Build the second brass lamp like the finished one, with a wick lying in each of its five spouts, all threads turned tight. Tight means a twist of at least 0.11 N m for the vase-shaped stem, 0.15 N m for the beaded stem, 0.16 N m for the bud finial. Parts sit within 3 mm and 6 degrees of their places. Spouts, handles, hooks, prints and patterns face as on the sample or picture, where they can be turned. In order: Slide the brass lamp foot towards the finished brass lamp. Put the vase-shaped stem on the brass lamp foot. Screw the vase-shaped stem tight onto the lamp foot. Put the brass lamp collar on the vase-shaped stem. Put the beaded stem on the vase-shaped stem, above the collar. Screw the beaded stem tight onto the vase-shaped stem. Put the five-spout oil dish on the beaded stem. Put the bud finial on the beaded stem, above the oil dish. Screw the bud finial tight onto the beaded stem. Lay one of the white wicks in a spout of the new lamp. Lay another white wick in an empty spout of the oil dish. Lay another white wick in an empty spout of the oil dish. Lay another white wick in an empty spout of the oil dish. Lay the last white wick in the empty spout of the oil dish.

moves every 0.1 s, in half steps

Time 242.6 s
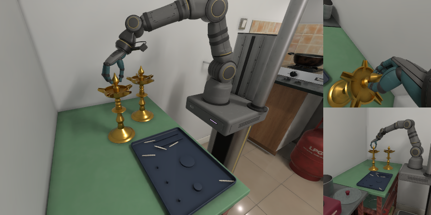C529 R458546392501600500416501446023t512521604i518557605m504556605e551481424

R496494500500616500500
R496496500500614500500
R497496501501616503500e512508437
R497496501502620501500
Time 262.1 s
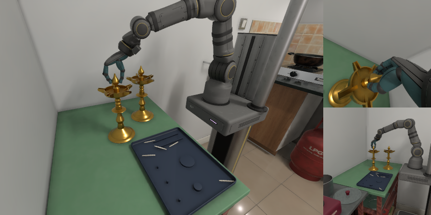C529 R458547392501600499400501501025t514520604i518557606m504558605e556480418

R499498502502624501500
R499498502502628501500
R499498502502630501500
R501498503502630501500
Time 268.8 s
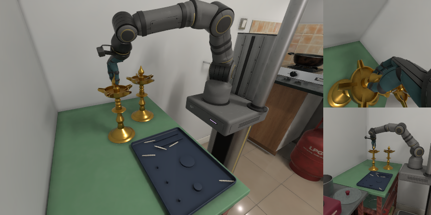C529 R457547392500600499442501581024t513520604i518557606m504557605e549491398

hold
hold
R501498503500498500500t500503500i500498500m500498500
R501498503500494500500t501500500i499500500m500499500
R502498501500472500500t500499500i500501500m500501500
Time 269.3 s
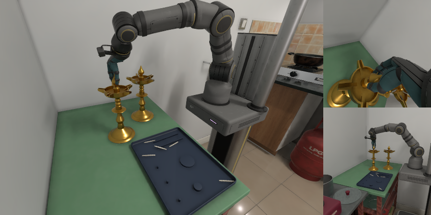C529 R457547392500600500441500580026t514519605i518558606m504558606e549491398

R502498501500448500500t500499500i500502500m500502500
R502498501498420499500t499498500i500502500m500503500
R502498501500404500500t499497500i500503500m500503500
R500500500499404502500i500503500m500503500
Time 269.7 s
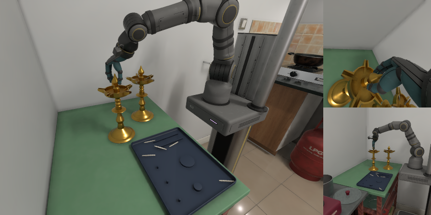C529 R458547392501600500411501546031t513517605i518561606m503561606e554485406

R500500500499416502500
R500500500499444502500
R499498502
Ri500500499
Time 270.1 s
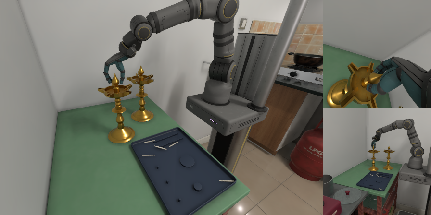C529 R458547392500600500401500516034t513516605i518563606m503562606e557481414

Rm500500499
hold
Rt500504500i500497500m500496500
R498500499t500506500i500496500m500495500
Rt500506500i500496500m500495500
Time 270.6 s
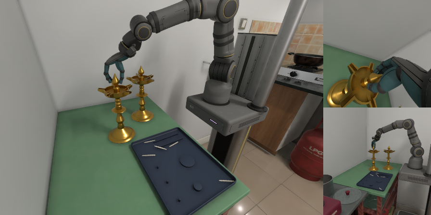C529 R458547392500600499401500516027t513519605i518560605m503559605e557481414

R497500498500502500500t500506500i500495500m500495500
R497500498t500504499i500498500m500499500
R497500498500504500500t501513496i500493498m500496498
Rt502522493i499488496m500494497
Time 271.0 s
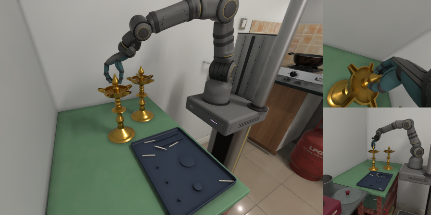C529 R457547392500600499402500518024t512521605i518557605m503557605e556481413

Rt503524492i499487496m500493497
R497500501500502500500t503524492m501492498
hold
R497500501500510500500i499487496
R498502499498544499500t504524492m500492497
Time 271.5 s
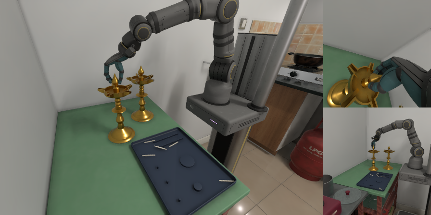C529 R457547392500600500402500519023t512521604i518557605m504557605e556481413

R497502498499576497500
R497500498500572500500
R497500498502544501500
hold
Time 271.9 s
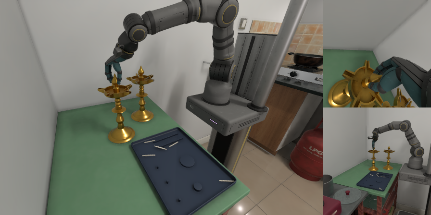C529 R457547392500600499415500553022t511522604i517557605m503557605e554485406

hold
hold
Rt504518495i500490498m501494498
R497500501498494499500t501506499i500497500m500498500
R497500501498476499500t500499500i500501500m500501500
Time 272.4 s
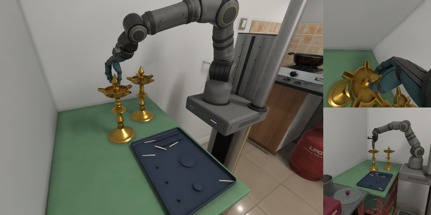C529 R457547392500600499415500553024t511521605i518557605m503558605e554485405

R499498502500456500500t500499500m500501500
R500498500500440500500t500499500i500502500m500502500
R501498503500436500500t500498500i500503500m500503500
R499498502500452500500t499496500i500504500m500504500
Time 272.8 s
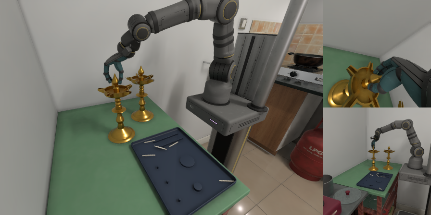C529 R457547392500600499403500523029t511518605i517560605m503560605e556482411

Ri500502500
Ri500499500m500501500
R499500502t501499500i500499500
Ri500501500
Rm501500500
Rt501500500
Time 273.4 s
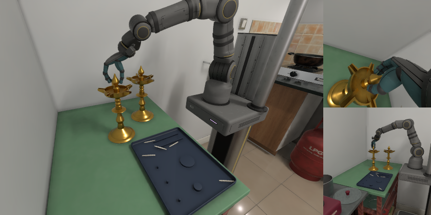C529 R457547392500600499401500516034t512516605i518562605m503562605e556481414

R499502502
hold
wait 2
Rt500504500i500498500m500497500
R499500502500502500500t500506500i500496500m500495500
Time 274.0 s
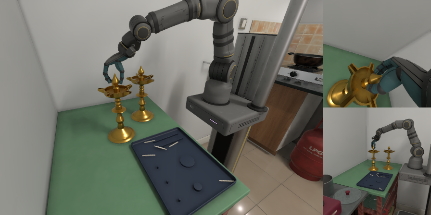C529 R457547392500600499401500516031t512517605i518561605m504561605e556481414

Rt500506500i500496500m500495500
Rt500501500i500496500m500495500
R499500502500502500500i500496501m500495500
Ri500496500m500499499
R500500500500504500500t501508498i500498499m500498499
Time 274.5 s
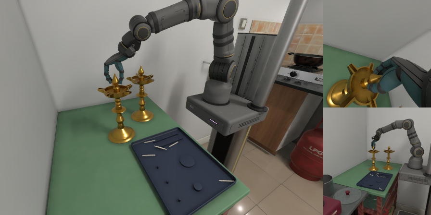C529 R457547392500600499402500518026t512518605i518557606m504556606e556481413

Rt501517496i500494498m500496498
R500500500t502525492i500488496m500493497
R499502502500508500500t502524492i499487496m500492497
R497502501498542499500t501516496i499491497m500494498
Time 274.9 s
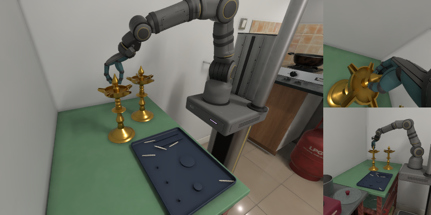C529 R457547392500600499402500520022t513521604i518556605m503556605e556481413

R496500500498576499500
R497500498500572500500t502517495i500491497m500493498
R498500499502544501500t502516496i500492498m500494498
Rt504519495i500491498m500493498
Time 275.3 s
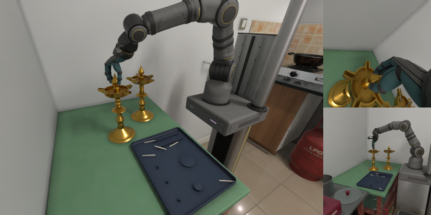C529 R457547392500600499414500551023t510521604i518556605m503557605e554485406

Rt506521494i499490497m501491497
Rt507523493i499488496
Rt505517495i499491497m500493497
R499500502t501506499i500497499m499497499
R499500502500496500500t500499500i500501500m499501500
R499498502500478500500t500499500i500501500m500501500
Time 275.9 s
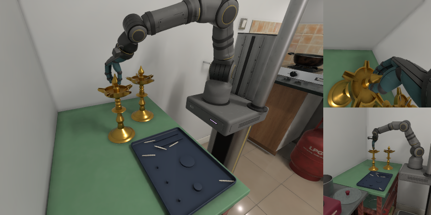C529 R457547392500600499415500553024t509520604i518556605m503558605e554485406

R501498503500456500500t500498500i500502500m500502500
R501498503500440500500t500498500i500502500m500503500
R501498503500436500500t500496500i500505500m500504500
R499498502500454500500t502497500
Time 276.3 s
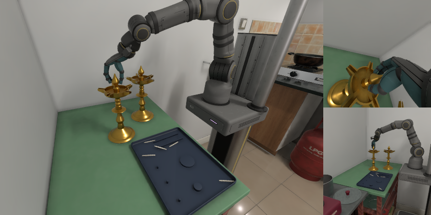C529 R457547392500600500403500522032t509517604i518561605m503562605e556482412

R499498502
R499500502500492500500t502500500
R499500502t502501500
hold
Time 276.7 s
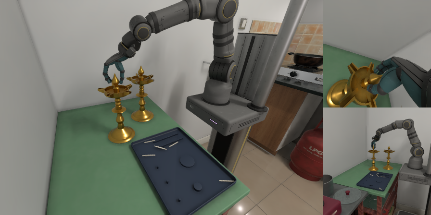C529 R457547392500600500401500516034t512516604i518563605m503563605e556481414

Rt501503500i500498500m500497500
Rt500505500i500496500m500495500
R500500500500502500500t500505500m500495500
Rt500502500i500496500m500495500
R499500502498504499500t500499500i500496500m500495500
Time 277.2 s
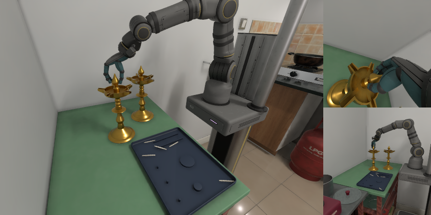C529 R457547392500600500401500516027t512519605i518559605m503558605e556481414

Rm500499500
Rt501507499i499499500m500499499
R500500500500502500500t502517496i499494498m501496498
Rt502520495i499492498m501495498
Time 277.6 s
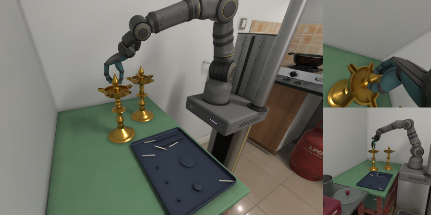C529 R457547392500600499402500518025t512519605i518557605m503557605e556481414

Rt502517495i500491497m500494498
R497500501500510500500t502517495i500490497m500493498
R497502501500544500500
R497502498501578498500
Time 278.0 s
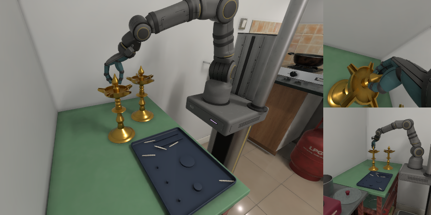C529 R457547392500600499403500525023t512521604i519556605m503556605e556482412

R497500498500572500500t503518495
R498500499502544501500t505520494i498489497m500492497
Rt507523493i498488497m500491497
Rt508524492i499487496
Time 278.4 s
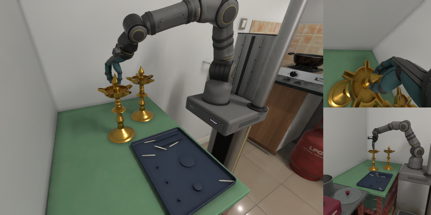C529 R457547392500600499416500554022t508521604i518556605m503557605e554485406

R499500502t509524492i499487496
Rt507518495i499490497m501493498
Rt502506499i499497499m500497499
R499500502498496499500t500499500i499501500m500501500
R499500502498478499500t500499500i500502500
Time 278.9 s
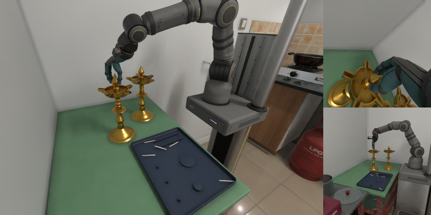C529 R457547392500600499415500553025t508520604i518557605m503558606e554485406

R501498503500456500500t500499500i500502500m500502500
R501498503500440500500t501498500i500502500m500502500
R501498503500436500500t500496500i500504500m500504500
R499498502500454500500
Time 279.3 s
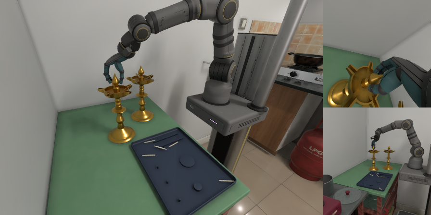C529 R457547392500600500403500522031t508517604i518561605m503561606e556482412

R499498502t501498500i500502500m500503500
Rt503499500
R500500500500498500500
Rt503500500i500501500
hold
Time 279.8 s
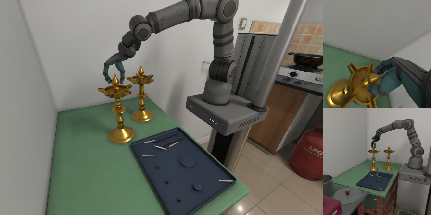C529 R457547392500600500401500516034t512515604i518562605m503563606e556481414

Rt502503500i500498500m500496499
Rt501505500i500496500m500494499
R500500500500502500500m500495500
Rt500504500i500496500m500496500
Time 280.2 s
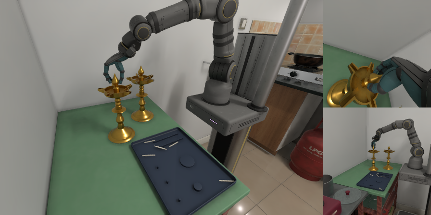C529 R457547392500600500401500516027t513519604i518559605m503558605e556481414

Rt500499500i500496500m500496500
R497500501498502499500i500498500m501500500
Rt501509498i499496499m500497499
R500500500500504500500t502518495i499491497m500495498
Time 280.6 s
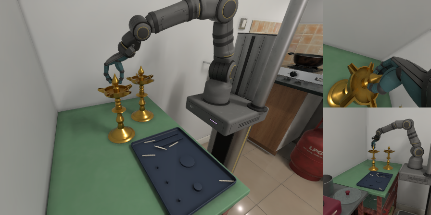C529 R457547392500600499402501517025t513520604i518557605m503557605e556481414

Rt502525492i499486495m500492497
Rt502520494i499489496
R499500502500510500500t501515496i500491497m501493498
R497500501498544499500
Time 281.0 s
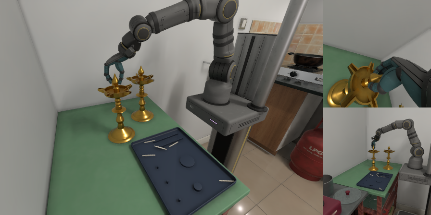C529 R457547392500600500402500521023t512521604i518556604m503557605e556481413

R497500501498576499500
R497500498500572500500i499491498m500494498
Rt505518495i498490497m500492497
Rt508520494i498489497m500491497
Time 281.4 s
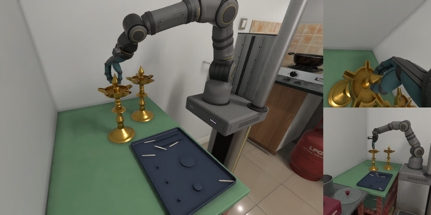C529 R457547392500600499415500553022t507521603i518555604m504557605e554485406

R501500503500504500500t510522493i499488496m500490496
Rt511523493
hold
Rt509517496i498491498m500493498
R499500502500500500500t503506499i499497499m500497499
R499500502500496500500t500499500i500501500m500501500
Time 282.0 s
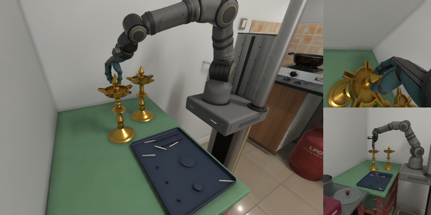C529 R457547392500600499416500554022t507521604i519555605m504557605e554485406

R501500503500478500500t500499500i500501500m500501500
R501498503500456500500t500499500i500502500m500502500
R501498503500440500500t500498500i500502500m500502500
R500498504500436500500t500497500i500503500m500504500
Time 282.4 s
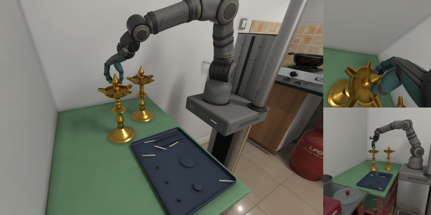C529 R457547392500600499407500536027t507519604i519557605m503560605e555483410

R501498503500454500500t500497500i500503500m500503500
Rt501498500i500502500
Rt503499500i499502500
Rt504500500
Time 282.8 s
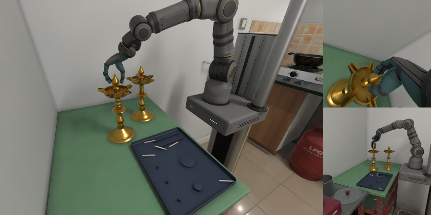C529 R457547392500600500401500516033t508516604i519561605m503563605e556481414

Rt504500501i499502501
Rt503503501i499499501m500497500
Rt502505500i500496500m500495500
Rt501505500i500494500m500495500
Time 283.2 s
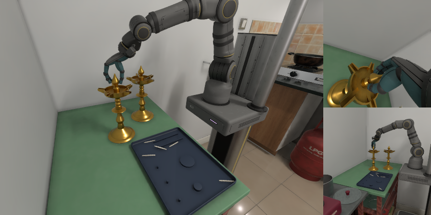C529 R457547392500600500401500516028t512519604i518559605m503559605e556481414

R499500502500502500500t501505500i500494500m500495500
Rt501500500i500499500m500495500
R500500500500504500500t501506499i500496499m500498499
Rt502517495i499490497m500496498
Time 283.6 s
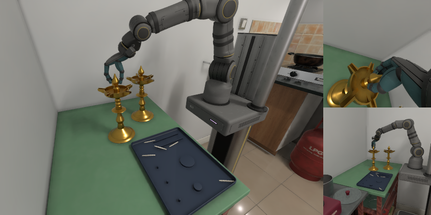C529 R457547392500600500401500517025t512519605i518557606m503557606e556481414

Rt503527490i499483494m500493496
R499500502500502500500t503528490i499482494m500491497
R497498501i499481493m501490496
R497498501500502500500m501490497
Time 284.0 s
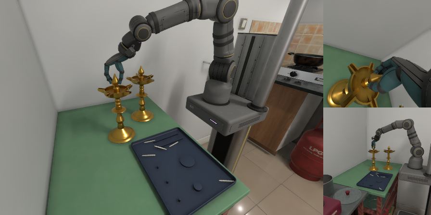C529 R457547392500600500402500519022t512521604i517556605m503557605e556481414

R499498502500502500500
R499500502500510500500
R499500502500544500500
R498500499498576499500
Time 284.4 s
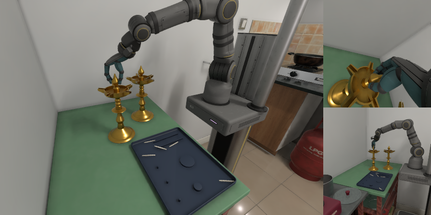C529 R457547392500600499405500531022t510521604i517555605m504557605e556482412

R498500499500570500500
R500500500500542500500
R501500503t510527490i499484494m500489496
hold
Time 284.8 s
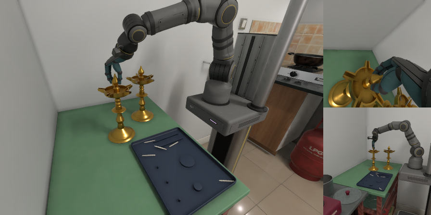C529 R457547392500600499416500554021t505522603i518554605m504557605e554485406

Rt513527490
Rt510521494i499488496m500491497
Rt504507499i500496499m500497499
R501498503t500499500i500501500m500501500
R501498503501498498500t500499500m500501500
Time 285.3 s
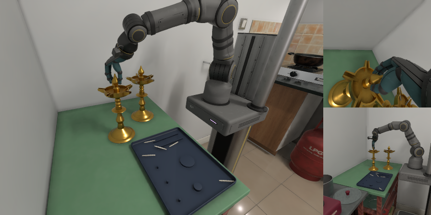C529 R457547392500600499416500554024t505520604i519556605m504559606e553485406

Rt500498500i499502500m500502500
R501498503t500498500i499502500m500502500
R501494503500498500500t502494500i499506500m500505500
R501478503t504490500i499513500m500510500
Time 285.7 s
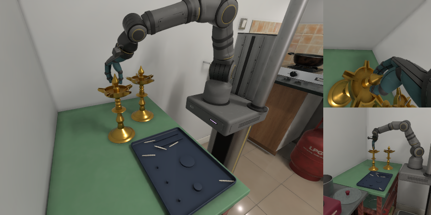C529 R457547392500600500415500553030t505518604i518559605m504562606e553485406

R499462502t506486500i499520499m500514499
R497444501t505488501i500514500m500511500
R499436502t504492501i500507500
R499450502t502497500
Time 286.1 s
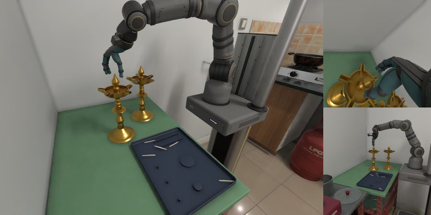C529 R457539392500600500415500553059t511504605i517576605m504575606e554484408

Ri500499500
Rt501500500
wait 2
Ri500501500m500499499
Rt500497500i499504500m500490497
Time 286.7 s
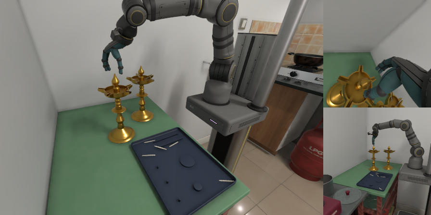C529 R457536392500600500415500552060t513503605i517576605m504574605e554483408

Rt500492500i497509500m500470483
Rt500489499i496511499m501465468
Rt500490499i496509499m502474465
hold
